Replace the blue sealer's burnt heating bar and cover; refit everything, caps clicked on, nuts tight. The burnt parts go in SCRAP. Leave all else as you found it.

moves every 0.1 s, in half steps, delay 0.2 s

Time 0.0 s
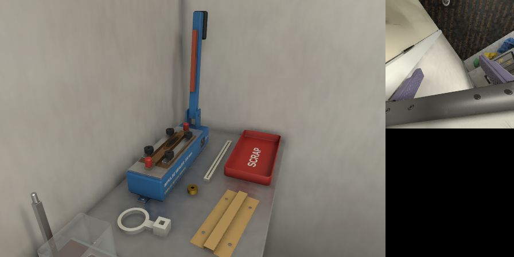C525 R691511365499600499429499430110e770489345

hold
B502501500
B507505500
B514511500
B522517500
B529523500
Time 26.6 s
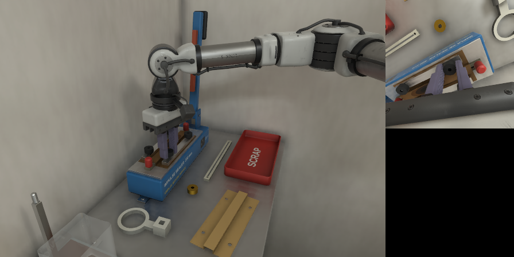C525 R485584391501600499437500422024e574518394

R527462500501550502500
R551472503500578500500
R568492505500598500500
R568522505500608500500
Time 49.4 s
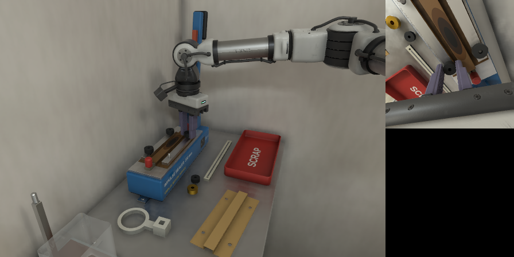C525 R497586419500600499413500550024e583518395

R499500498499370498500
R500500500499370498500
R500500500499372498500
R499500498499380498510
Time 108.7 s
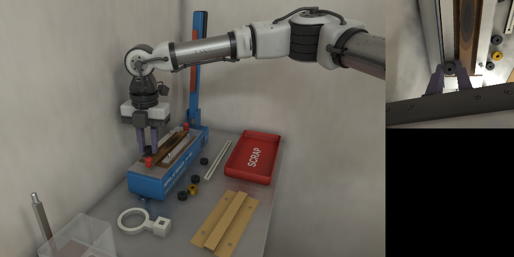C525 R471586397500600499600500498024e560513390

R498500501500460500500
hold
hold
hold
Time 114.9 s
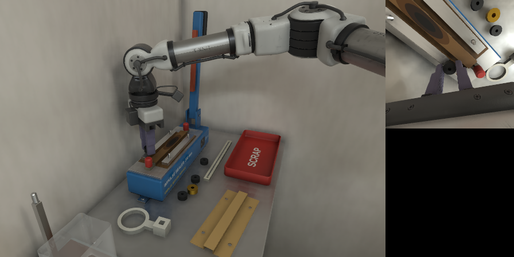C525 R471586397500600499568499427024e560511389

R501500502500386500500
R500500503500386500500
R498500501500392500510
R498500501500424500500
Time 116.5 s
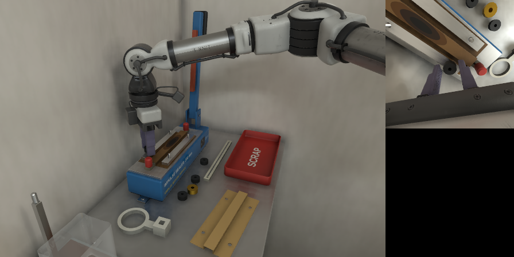C525 R471586397500600500533500405034e559510389

R500502500500418500500
R500500500500392500500
R500500500500386500500
R500500500500386500500
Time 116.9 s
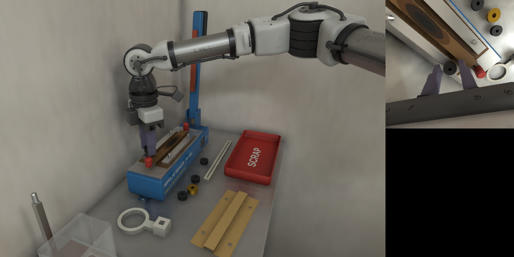C525 R471586397500600499568500427034e560511389

R500500500500386500500
R498500501500386500500
R498500501500392500510
R498500501500424500500
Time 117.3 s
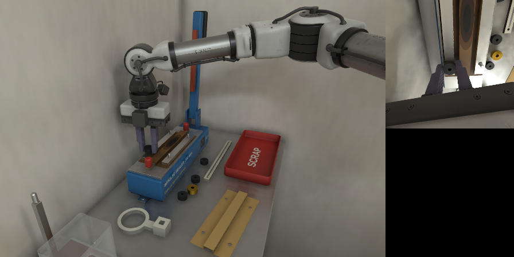C525 R471586397500600499600500497024e560513390

R498500501500460500500
R498500501500486500500
hold
hold
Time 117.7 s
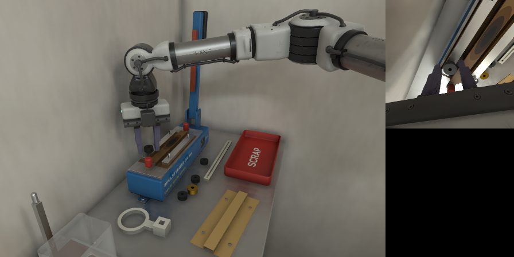C525 R471586397500600499594500534034e560514390

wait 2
R500500500500544500500
R500500500500588500500
R500500500500612500500
R500500500500614500500
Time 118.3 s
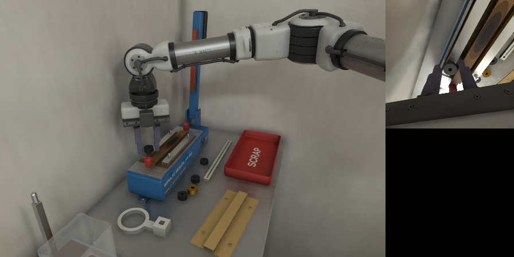C525 R471586397500600499600500506034e560513390

R500500500500614500500
R500500500500614500500
R500500500500614500500
R500500500500608500480e499494498
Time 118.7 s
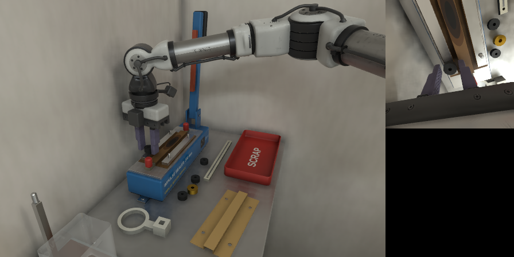C525 R471586397500600499574499433034e559511389

R500500500500576500500
hold
R500500500500468500500
R500498500500416500500
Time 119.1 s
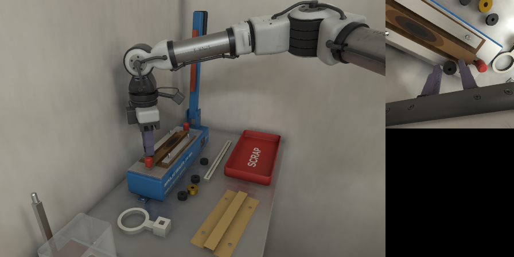C525 R471586397500600499530499405028e559510389

R500498500500388500500
R500496500500382500500
R500496500500382500500
R500496500500382500500
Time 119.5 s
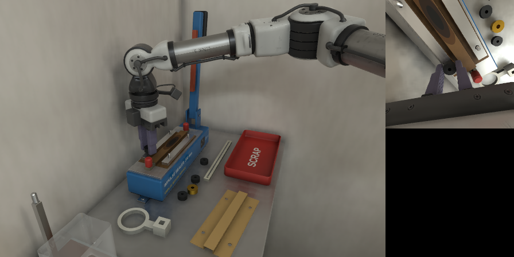C525 R471586397500600499583499444024e560511390

R498496501500382500500
R498494501500388500500
R498494501500428500500
R498494501500470500500
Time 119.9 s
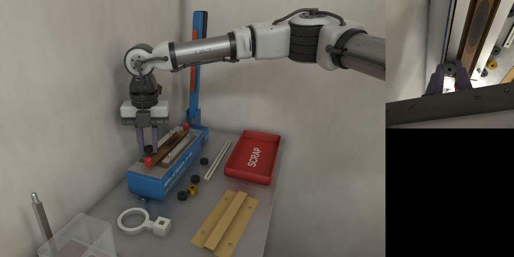C525 R471586397500600499598500521024e560514390

hold
hold
R498494501500500500511
hold
hold
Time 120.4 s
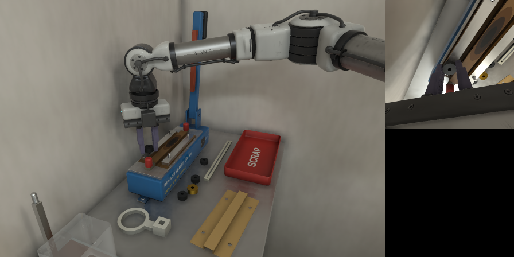C525 R472586397500600499594500534024e560514390

hold
R500502500500510500500
R500504500500546500500
R500504500500586500500
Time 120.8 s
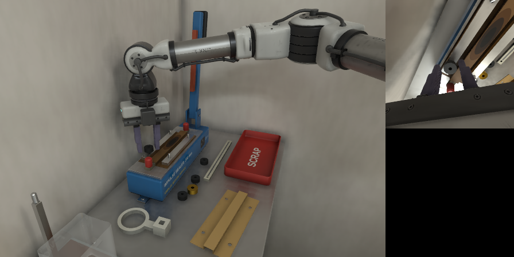C525 R471585397500600499595500532035e560514390

R500502500500608500500
R500502500500614500500
R502502499500614500500
R502500499500614500500
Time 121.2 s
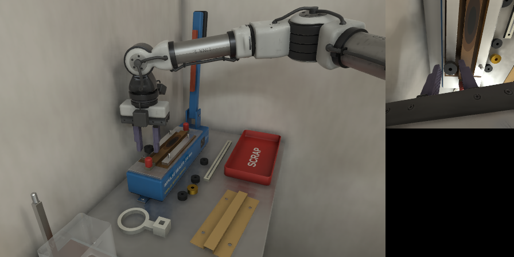C525 R471585398500600499594500467035e560512390

R500500500500614500500
R500500500500608500480e496496498
R499500498500576500500
R500500500500532500500
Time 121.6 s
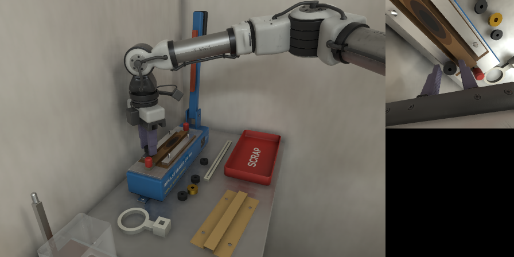C525 R471585397500600500543500410035e559510389

R500498500500468500500
R500500500500416500500
R500498500500388500500
R500498500500382500500
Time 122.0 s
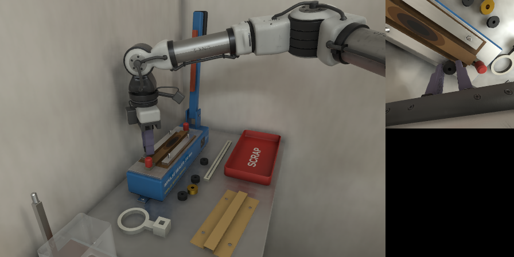C525 R471585397500600500553500415024e560510389

R500498500500382500500
R500498500500382500500
R500498500500382500500
R500498500502390499500
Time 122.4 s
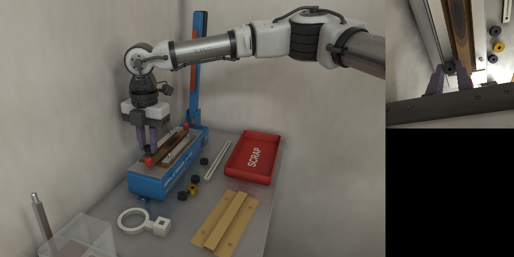C525 R471585397500600499598500481023e560513390

R498498501502428499500
R498500501500470500500
hold
hold
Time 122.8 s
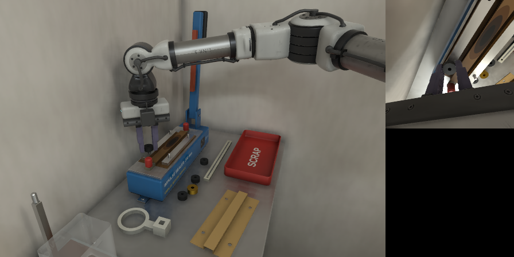C525 R471585397500600499594500533023e560514390

R500490500
R500478497
R507464485500502500500
R516460467500506500500
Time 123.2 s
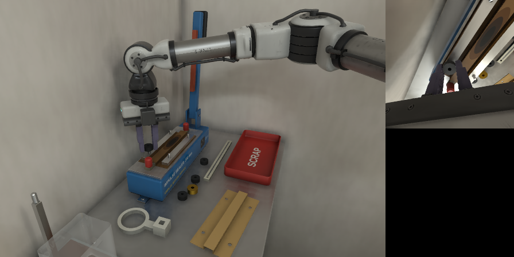C525 R471583397500600499594500533023e560513390

R530474439500510500500
R539492413500512500500
R545510401499512498500
R545520401499512498500
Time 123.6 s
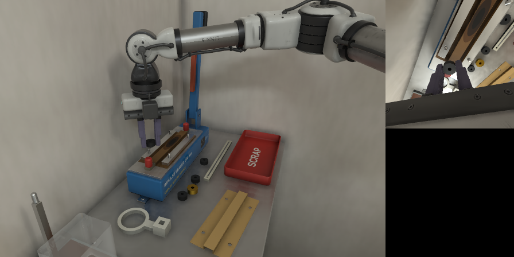C525 R476578386500600500596500527023e566508391

R538546416499514498500
R529572435500514500500
R516592464498512501500e495544506
R507596485498512501500e492552506
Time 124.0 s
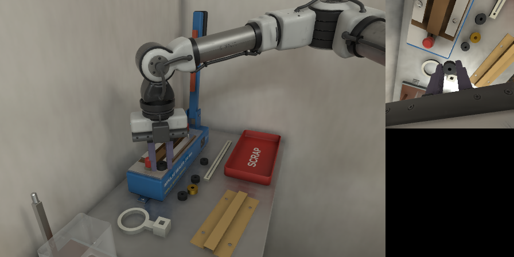C525 R484586369500600500598500518023e569508392

R502584499e491552504
R501564502500504500500
R500542500500502500500
R500528500
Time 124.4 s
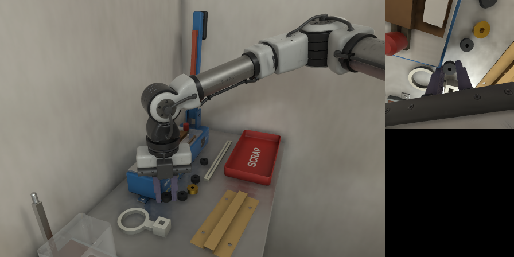C525 R485602367500600499599500513023e568517393

R500514500
hold
hold
R500502500500500500511
hold
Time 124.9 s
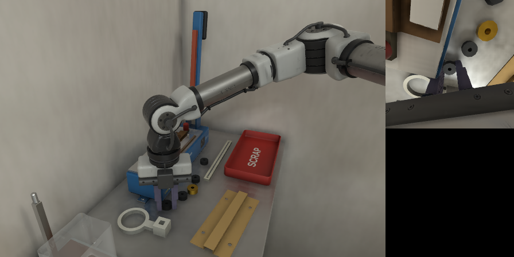C525 R485606367500600499599500512023e567519393

hold
hold
R498498501
hold
R500498500
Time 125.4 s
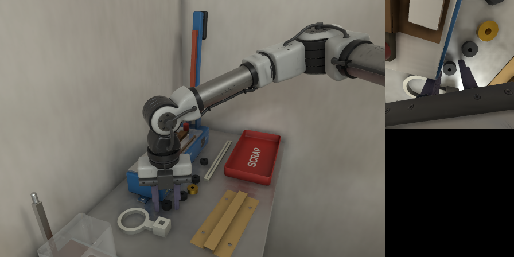C525 R485606367500600499599500512034e567519393

hold
hold
hold
R500480500500500500489
R500458500
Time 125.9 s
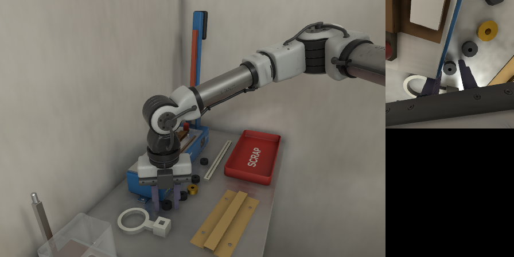C525 R485606367500600499599500512034e567519393

R500428500500504500500
R500410500500510500500
R499398513500512500500
R499404530502512499500
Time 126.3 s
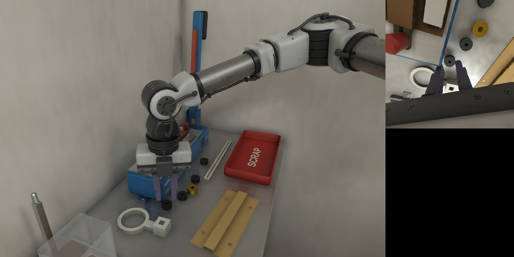C525 R485593367500600499600501509023e569512392

R498434558500512500500
R495472575499512498500
R496508567499508498500
R498524541500504500500
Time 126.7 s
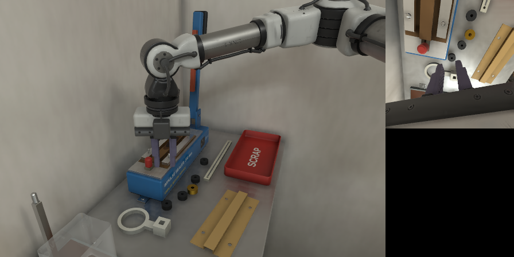C525 R484579377500600499600500501023e572506392

R498520518
hold
R500502500
hold
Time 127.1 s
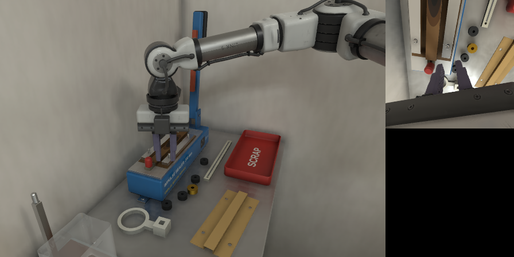C525 R484582383500600499600500499023e572508392

hold
R500500500500502500500
R500502500
R498510501
R498520501
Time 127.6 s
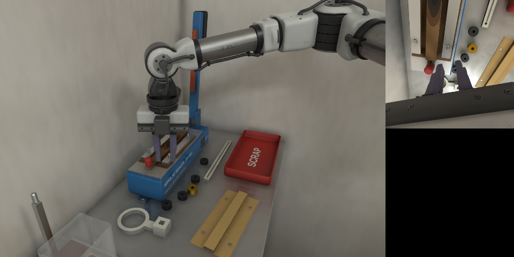C525 R484583383500600499600500498023e572508392

R498524501
R500522500
R500516503
R499508506
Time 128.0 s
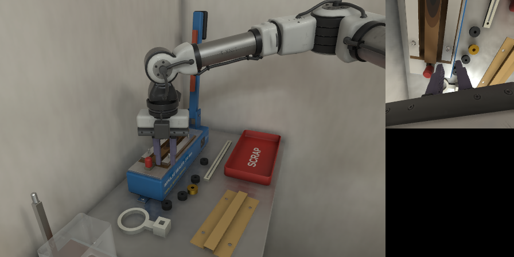C525 R484586383500600499600500498023e572510393

R495502506
R494500505
R497500507
R503500510
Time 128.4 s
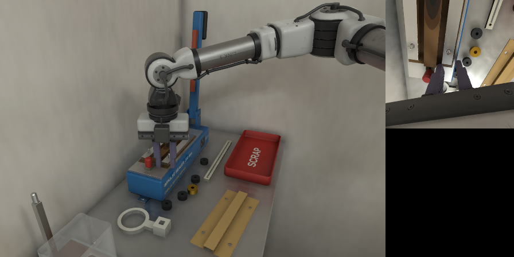C525 R483588384500600499600500498023e571511393

R503500510
hold
hold
R501500504502516499500
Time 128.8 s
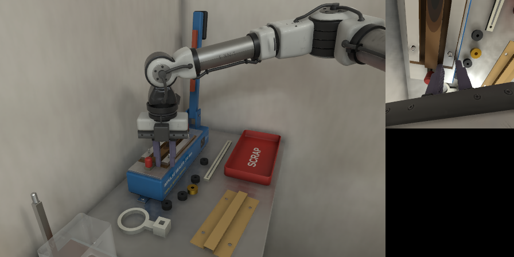C525 R483588385500600499600500498023e571511393

R502500506502532499500
R503502508500540500500
R503502510500540500497
R504500516500536500500
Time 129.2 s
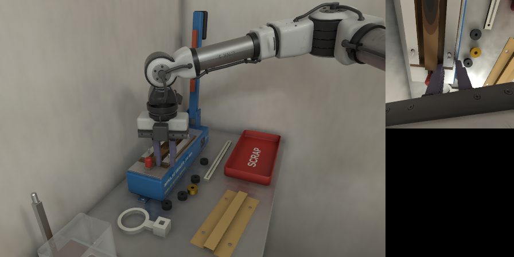C525 R484588385501600499599499485023e571510393

R507498527500530500500
R515500541501518502500
R521500554500508500500
R524500557
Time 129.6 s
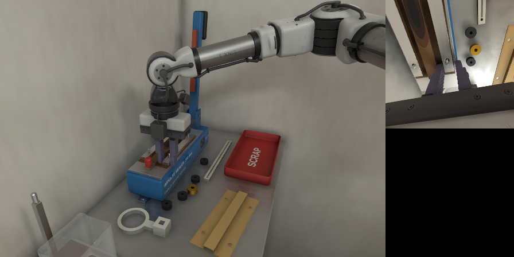C525 R485588390500600499593499462020e573510393

R523500552
R520500545
R514500537501500502489
R509500526
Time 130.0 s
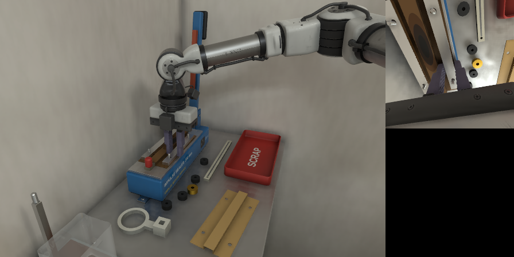C525 R489588400500600499592499461020e577511394

R503500515
hold
R501500504502500499500
hold
